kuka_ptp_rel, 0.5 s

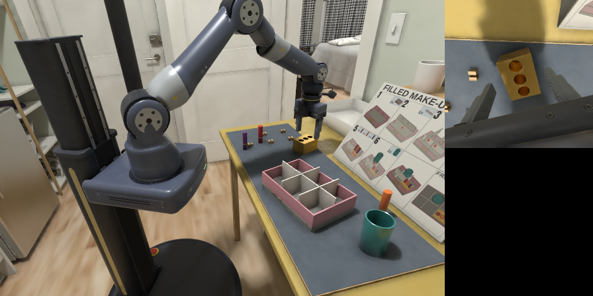R joints -40 59 61 0 61 -6, 502 365 865, 0 -1 -100, 71 -71 0, 78. Torso joints 510. Base. Camera 426 -532 1278, -25 84 -48, 97 25 -7

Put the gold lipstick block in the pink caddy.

PTP_REL {A1 0.11, A2 0.62, A3 1.21, A4 -0.01, A5 -1.82, A6 -0.11}
